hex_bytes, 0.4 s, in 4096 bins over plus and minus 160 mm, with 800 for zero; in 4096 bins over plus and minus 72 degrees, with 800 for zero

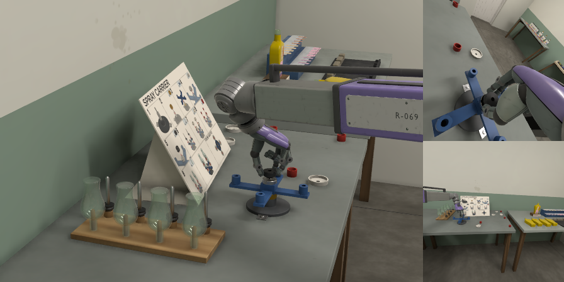R 154 621 1561, -1 100 1, 95 1 31, 24, tips 17 26 122, 25 64 123, 7 67 122, -8 28 64, -17 31 56. Base. Camera 720, 1 33 94, 100 -2 0

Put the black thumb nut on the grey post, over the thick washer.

7FC8088027FA8039CDB657FD77A81481985A80E80285C8128047FE80A800800800800800800
